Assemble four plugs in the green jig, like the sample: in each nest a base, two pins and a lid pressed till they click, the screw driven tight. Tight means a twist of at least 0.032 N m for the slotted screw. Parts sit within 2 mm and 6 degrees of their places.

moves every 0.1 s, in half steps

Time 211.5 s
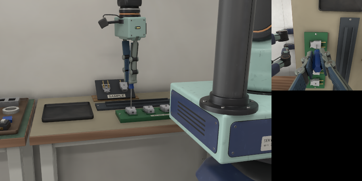C514 R495549485501600501451500587017e530421430

R501502498500516500500
hold
hold
R500502500500550500500
R499502502501600498500e470508488
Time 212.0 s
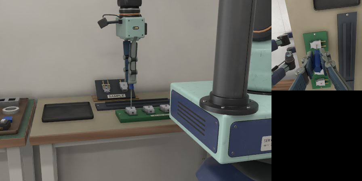C514 R495549485501600501470499595017e530421430

R499502504501618498500
R499502504500620500500
R501502504500620500500
R503502503500622500500e471510484
R503502503502620501500
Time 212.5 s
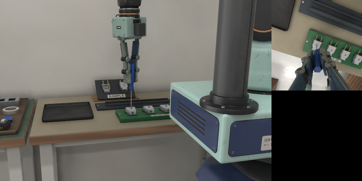C514 R495549486502600498573500568017e522423426

R504502501502618501500
R504502501502620501500
R504502501501620498500e469514477
R502502501501620498500
R502502499502620499500
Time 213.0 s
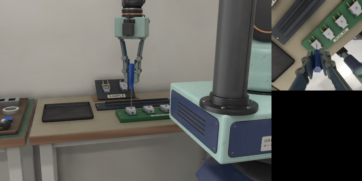C514 R496549486500600497593499464017e515426421

R504502499502620501500
R502500499502612501500e465518474
R500496500500572500500
R500492500501518498500
R499492502501454498500
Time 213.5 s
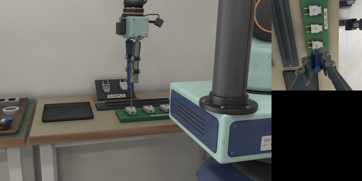C514 R496548486499600499544499410017e509429416

R497496503500404500500
R497500503498384499500
R498500501498380499500e527488524
R496500501500382500500
R494500498499380502500
